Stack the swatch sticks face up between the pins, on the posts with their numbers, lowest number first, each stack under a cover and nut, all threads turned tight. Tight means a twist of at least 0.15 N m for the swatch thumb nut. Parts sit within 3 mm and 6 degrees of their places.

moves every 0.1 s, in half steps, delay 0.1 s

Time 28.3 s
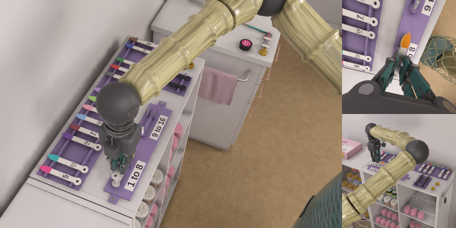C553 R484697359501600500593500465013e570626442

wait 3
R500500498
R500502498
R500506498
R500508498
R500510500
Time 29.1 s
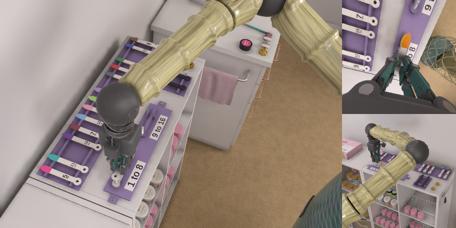C553 R484698359500600500594500465013e570626442

R500510500
R500512500
R500512500
R500512500
R500510498
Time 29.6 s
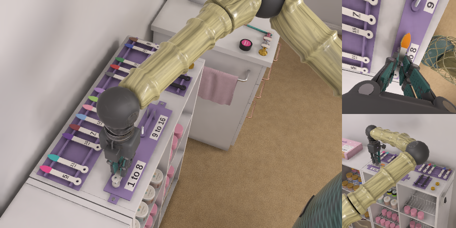C553 R484701359500600500594500465013e569628442

R500510498
R500510500
R500512500
R500512500
R500510500
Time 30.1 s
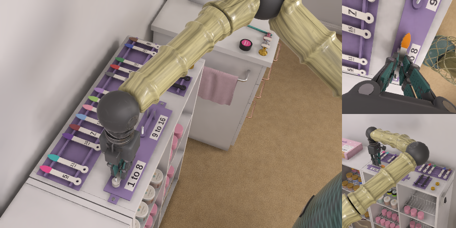C553 R484704359501600500594500465013e568629442

R500508500
hold
hold
hold
R500500500500502502511
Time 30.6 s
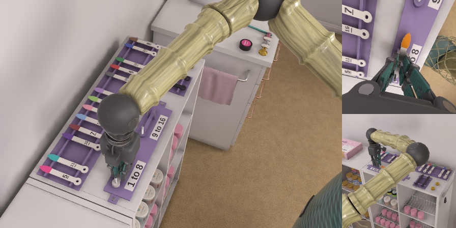C553 R484706359500600500594500465013e568630442

hold
R500500498500500500500
R500500498
R500496500
R500484500
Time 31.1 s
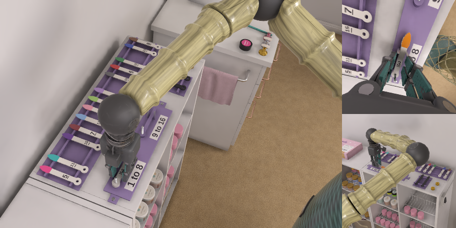C553 R484706359500600500593500464024e568630443

R500470500
R500460498
R498458504500496500500
R495466516500486500500
R490476530500472500500
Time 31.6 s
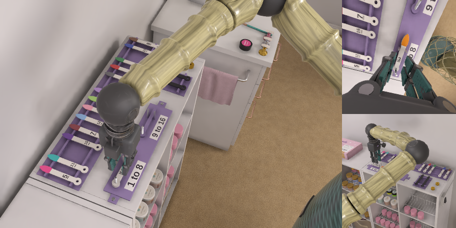C553 R484697360500600500594500467024e570626442

R483486547500454500500
R477490565500440500500
R474496577500430500500
R474500581500424500500
R472500583500420500500e513536525
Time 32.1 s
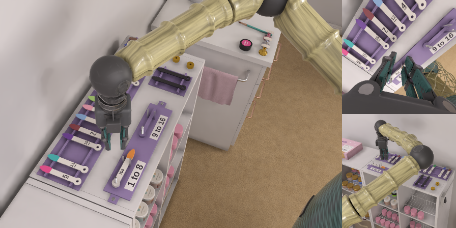C553 R478694376500600500598500519024e574630448

R470502583502420500500e509536520
R470506583502420500500
R472510579500422500500
R476520569500432500500
R481530557502446502500
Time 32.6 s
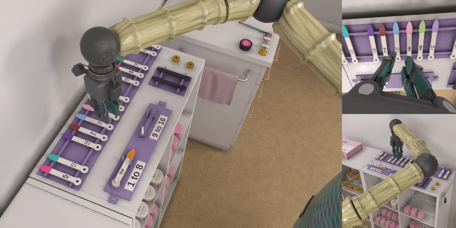C553 R470695398501600499560500580024e577639454

R486540539502462502500
R491540526502476500500
R495530512500486500500
R498516504
hold
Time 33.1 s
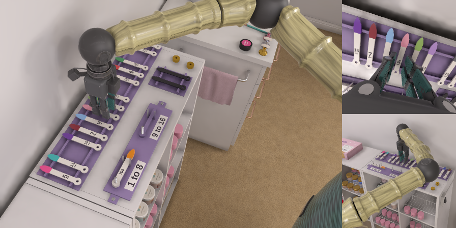C553 R467705407500600500536500593024e577646456

hold
hold
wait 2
R500508498500498500500
R500516498
R500516498500498500500
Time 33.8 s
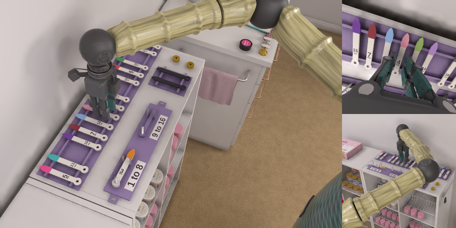C553 R467706407500600500536500593024e577647456

R500508500500498500495
R502504500
hold
R500502500
R500502498500500500481
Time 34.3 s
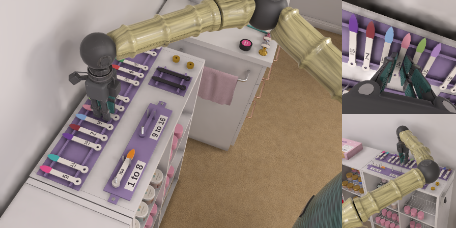C553 R467708407500600500535500594019e577648456

hold
hold
R500502500
R500500500
R500490500
R500476498500502500500
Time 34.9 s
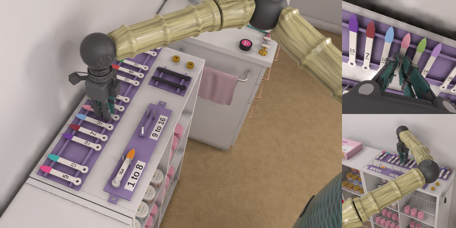C553 R467708407500600500535500594013e577648456

R505454486502512500500
R509440472502526500500
R515446453500542500500e497470490
R521464439500558500500
R524484429500570500500
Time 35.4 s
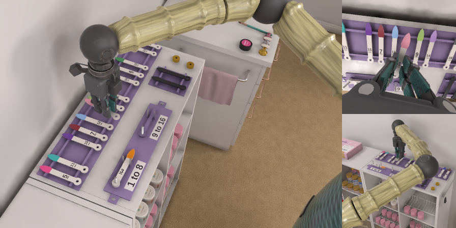C553 R470696399500600500557500582013e577641454

R528494419498576500500
R531498415498578498500
R529500415498580500500
R529502415500582500500
R528500417500580500500
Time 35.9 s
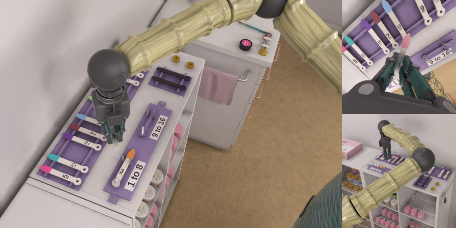C553 R478695377500600500597500523013e574633450

R526502427498570500500e483478475
R521506441498558500500e487486481
R516512459498542500500
R509510472500528500500
R505506484500516498500
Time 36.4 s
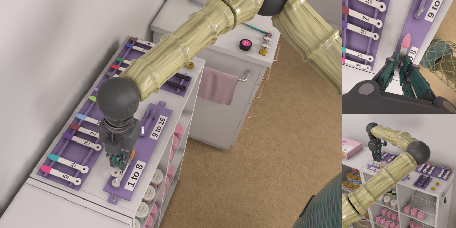C553 R484697361500600500595500469013e571627443

R502504492
hold
hold
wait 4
R500502500
R500506500
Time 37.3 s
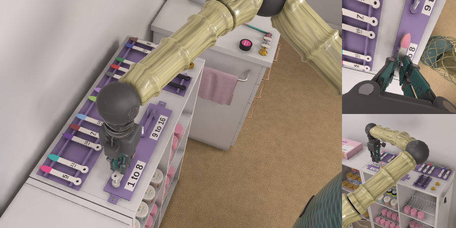C553 R484697359500600500594500465013e570626442

R500508500
R500510500
R500512498
R500512498
R500510500
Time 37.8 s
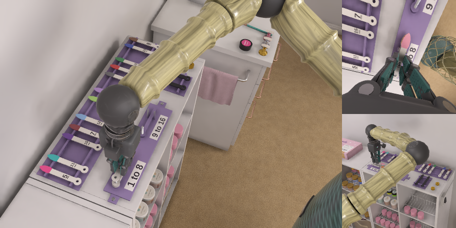C553 R484700359500600500594500465013e569627442

R500510500
R500512500
R500512500
R500512500
R500510500
